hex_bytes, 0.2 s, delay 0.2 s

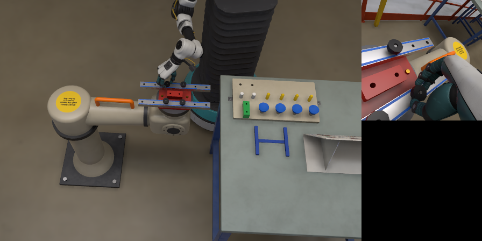R -29 1613 1073, 1 100 -1, -86 0 -51, 23, tips 17 29 124, 23 67 125, 6 67 125, -11 43 56, -22 42 51. Base. Camera 2524, 2 88 47, 100 -2 0

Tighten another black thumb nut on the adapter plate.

8057FB7F97EF7F1A24EC1800800800800800800800800800800800800800800800800800800
